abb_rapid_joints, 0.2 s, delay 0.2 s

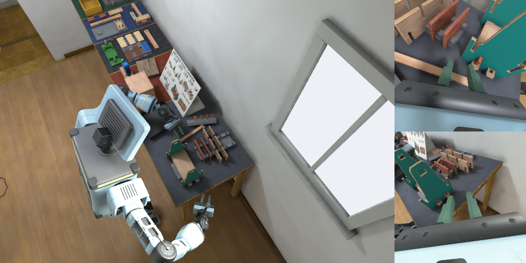R joints -3 106 -21 114 25 26 -131, 421 -372 192, 57 67 -47, 77 -64 1, 27. L joints 75 49 -84 96 -71 34 -49, 493 123 91, 19 -76 -62, -96 -29 6, 31. Torso joints 486. Base. Camera 165 -735 1791, 23 43 -87, 88 -48 0
T_ROB_R: MoveAbsJ [-3.4,105.9,-20.9,113.6,24.8,25.7,-131.3], vmax, fine, tool0;
T_ROB_R: g_MoveTo 26.7;
T_ROB_L: MoveAbsJ [75.0,49.2,-84.5,96.0,-70.7,33.6,-48.9], vmax, fine, tool0;
T_ROB_L: g_MoveTo 30.8;
Set_torso [486.2];
Set_base [0.0,0.0,0.0];

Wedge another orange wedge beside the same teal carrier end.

T_ROB_L: MoveAbsJ [81.4,50.5,-91.5,95.4,-82.7,28.1,-23.2], vmax, fine, tool0;
T_ROB_L: g_MoveTo 67.5;
